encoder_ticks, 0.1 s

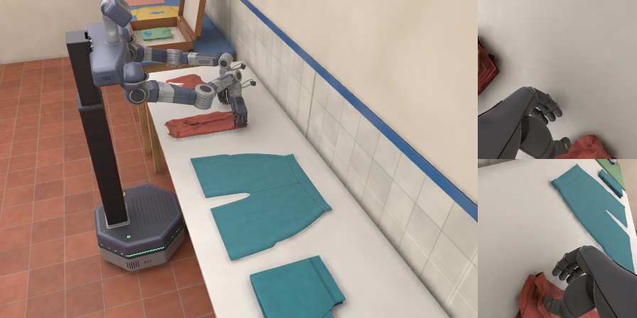R joints -1 76 -84 40 54 -103 129, 603 -106 36, -1 12 -99, 0 -99 -12, 35, tips 15 22 124, 21 72 125, 4 72 125, -12 73 122, -28 74 110. L joints 15 70 -69 53 60 -95 123, 604 91 48, 0 -59 -81, 0 -81 59, 35, tips 15 -21 124, 21 -72 125, 4 -72 125, -13 -72 122, -28 -74 109. Torso joints 541. Base. Camera -24 -1840 1226, 26 74 -62, 95 -33 1
2042,2916,1089,2504,2658,877,3517,35,15,22,124,21,72,125,4,72,125,-12,73,122,-28,74,110,2215,2848,1267,2649,2736,973,3448,35,15,-21,124,21,-72,125,4,-72,125,-13,-72,122,-28,-74,109,541,0,0,2048

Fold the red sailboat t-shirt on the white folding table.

2040,2911,1075,2506,2661,886,3528,36,15,21,124,21,72,125,4,72,125,-12,73,122,-27,73,110,2215,2848,1267,2650,2736,972,3448,36,15,-21,124,21,-71,125,4,-71,125,-13,-72,122,-28,-74,109,541,0,0,2048
